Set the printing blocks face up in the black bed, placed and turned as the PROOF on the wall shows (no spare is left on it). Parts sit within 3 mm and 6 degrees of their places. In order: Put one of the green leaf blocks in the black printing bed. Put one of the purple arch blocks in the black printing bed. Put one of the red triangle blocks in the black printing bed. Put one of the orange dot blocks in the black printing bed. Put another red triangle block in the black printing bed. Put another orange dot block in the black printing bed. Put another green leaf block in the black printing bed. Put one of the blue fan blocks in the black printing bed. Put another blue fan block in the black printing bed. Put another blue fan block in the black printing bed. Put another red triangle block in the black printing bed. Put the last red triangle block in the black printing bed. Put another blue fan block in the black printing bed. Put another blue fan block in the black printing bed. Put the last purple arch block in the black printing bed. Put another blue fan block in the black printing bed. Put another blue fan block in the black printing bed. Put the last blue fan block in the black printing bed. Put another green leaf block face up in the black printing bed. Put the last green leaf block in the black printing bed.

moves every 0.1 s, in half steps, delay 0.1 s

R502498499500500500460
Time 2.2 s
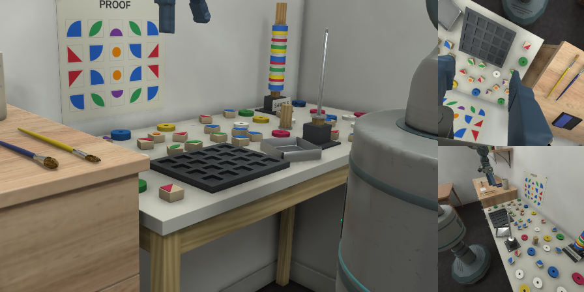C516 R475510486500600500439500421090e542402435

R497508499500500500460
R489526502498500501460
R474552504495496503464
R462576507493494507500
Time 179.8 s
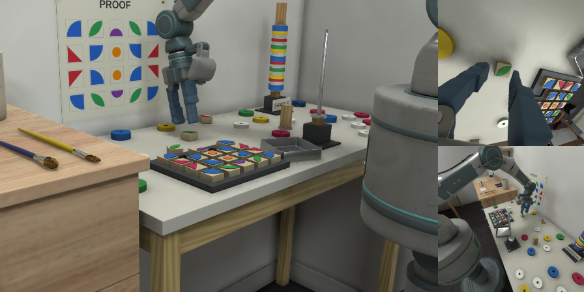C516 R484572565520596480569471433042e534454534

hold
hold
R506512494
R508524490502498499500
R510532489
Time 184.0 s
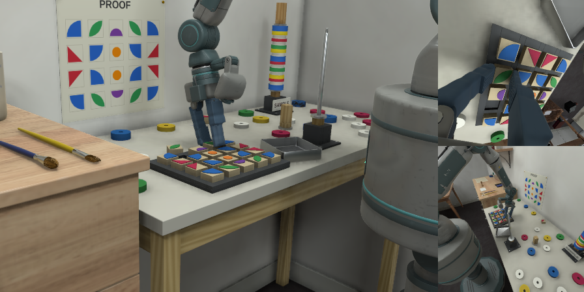C516 R501577528520596479567471432031e535436518

hold
hold
R502500499500500500510
R502500499500500500506
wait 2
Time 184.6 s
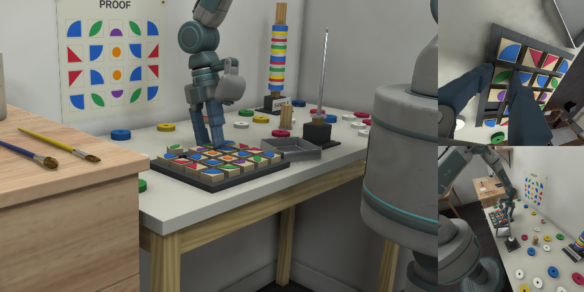C516 R501578528520596479567471432041e535437518

R503488501
R503470501
R500450500500500500505
R497440499
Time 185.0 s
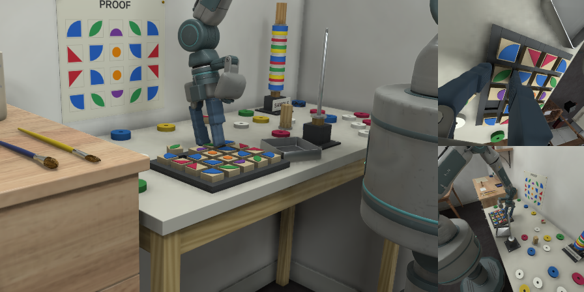C516 R501574528520596479567471432037e537434517

R484446500500506500500
R465466500500514500500
R449484501500524500500
R443494499500530500500
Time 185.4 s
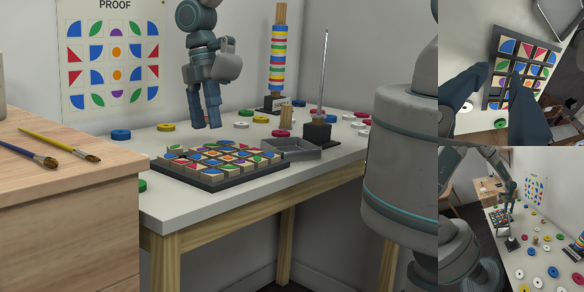C516 R496565528519596478563471428042e538431515

R442498500500536500500
R443500499500538500500
R446506500500536500500
R451512500498534501500
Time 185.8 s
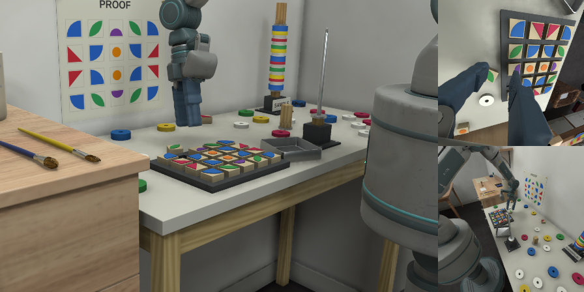C516 R484565528513596474542471414042e534437516

R461524501499528503500
R477532500501520502500
R492528498501510502500
R499514498
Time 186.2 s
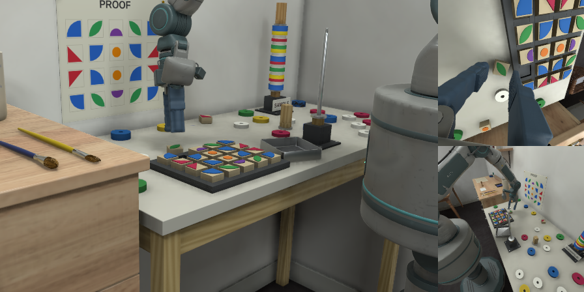C516 R477570528509596472527471408042e531441517

hold
hold
hold
R505512497500502500500
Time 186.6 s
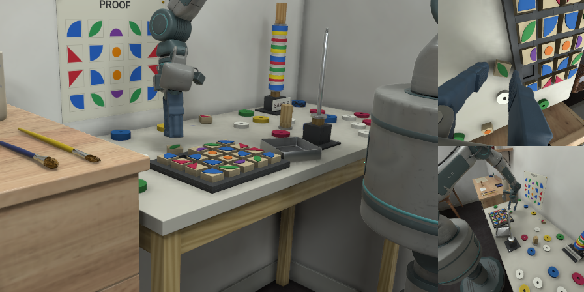C516 R476572528508596472526471408042e531443518

R505524492
R505530490
R505526492
R504518495
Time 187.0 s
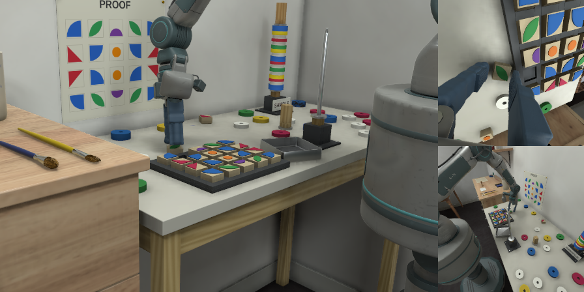C516 R476577527508596472525471408042e530445518

R502508496
hold
hold
R503498501500500500460
R503498501500500500460
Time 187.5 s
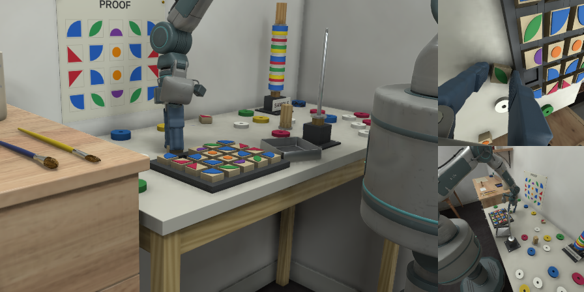C516 R477579526508596472525471408042e529447518

R503498501500500500460
R503498501500500500468
R503494501
R502476499
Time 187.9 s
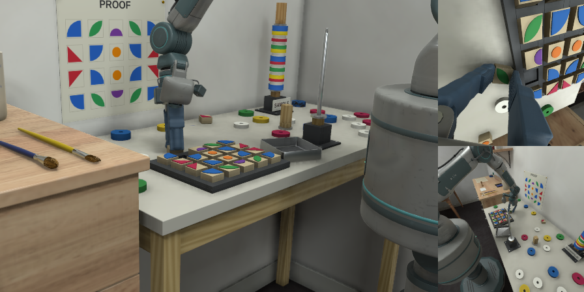C516 R477579526508596472525471408031e529447518

R502452499500498500500
R504432495500492500500
R506428491500486500500
R514446480500476500500
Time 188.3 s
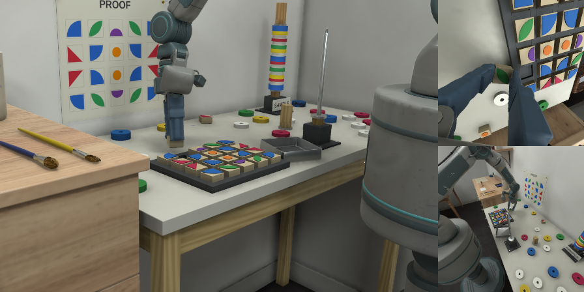C516 R477572526508596472527471408031e531441516

R520470467500468500500
R524488459500464500500
R524494455500462500500
R527502456499462498500
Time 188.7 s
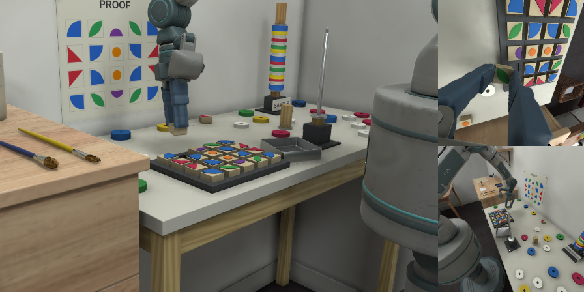C516 R480564520513596475545472416031e533435511

R522508459499464498500
R517522473500472500500
R511532484500482500500
R507524496498492501500
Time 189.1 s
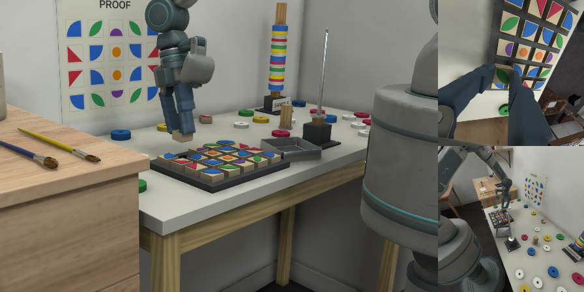C516 R484568512520596479566471430031e530436505

hold
R503496501
hold
hold
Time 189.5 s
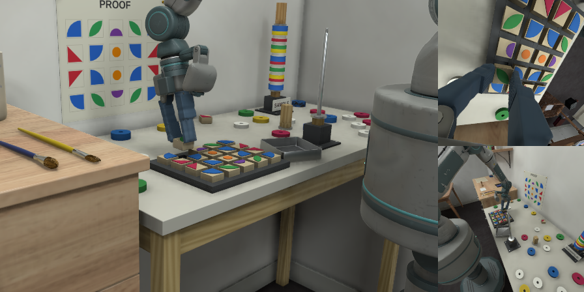C516 R484570511520596479567471432031e530436506

hold
R503512501500502500500
R503526501
R501530502500502500500
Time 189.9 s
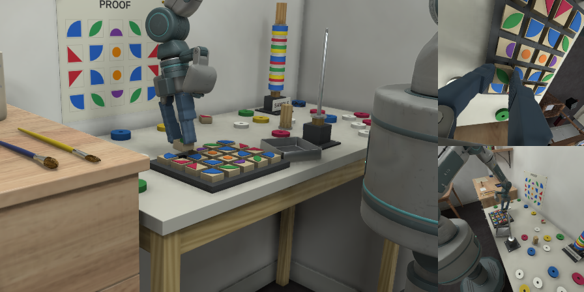C516 R484573511520596479566471431031e529438506

R501524502
R503516501
R503512501
hold
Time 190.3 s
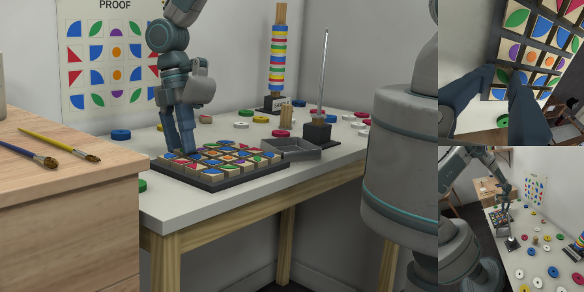C516 R484577511520596479566471431031e527441506

hold
hold
R501498502501502502510
R501498502501502502507
hold
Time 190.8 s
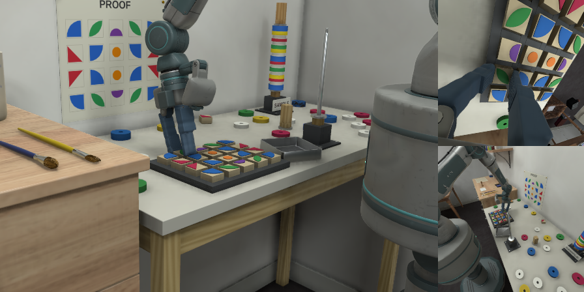C516 R484578511520596479566471431031e527442507

hold
R501494502
R501480502
R500462500
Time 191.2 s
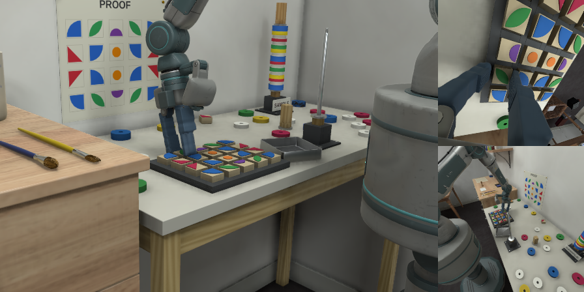C516 R484577511520596479566471431038e528441507

R503446498
R505440492
R515448474
R524460450
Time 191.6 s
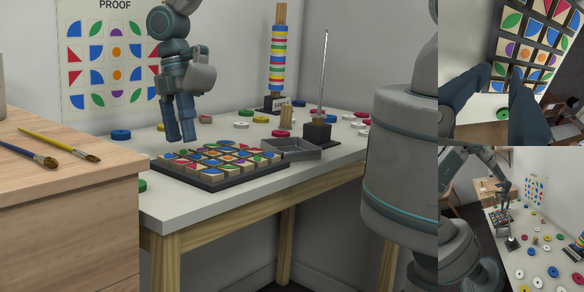C516 R484569511519596479566471430038e531435505

R532470426
R538472413
R541476407
R543480406
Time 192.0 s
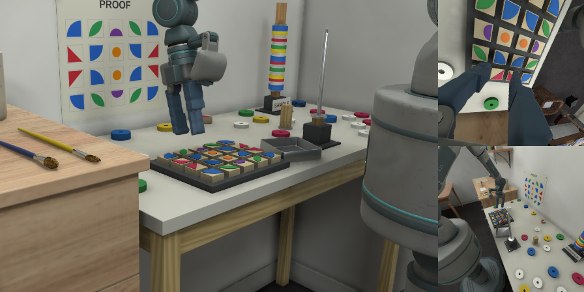C516 R490562498519596479566472430038e535426497

R541484409
R539484415
R531486432
R525490452
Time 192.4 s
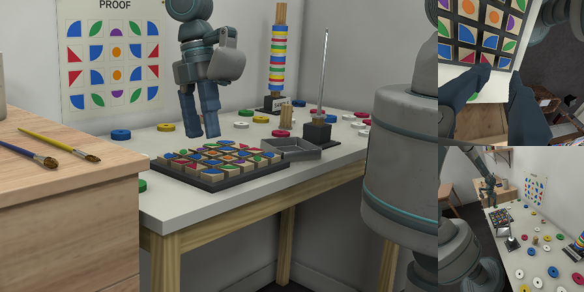C516 R498559479519596480566472430038e540420486

R513494476
hold
hold
hold
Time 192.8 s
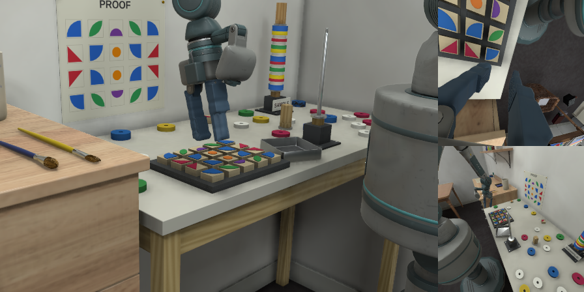C516 R501558472519596479566472430038e541418483

hold
hold
hold
hold
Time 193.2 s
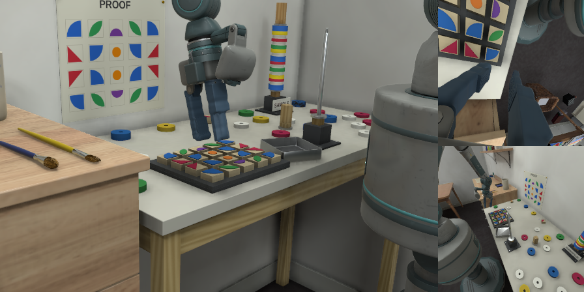C516 R501558472520596479566471431038e541418483

hold
hold
hold
hold
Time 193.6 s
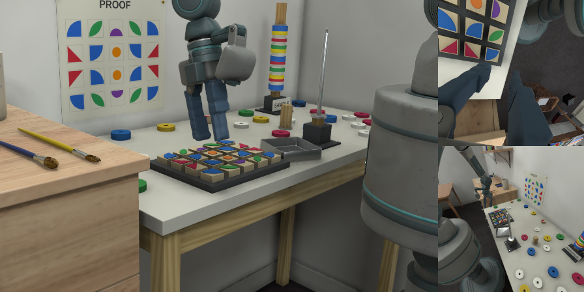C516 R501558472520596479566471431038e541418483

done
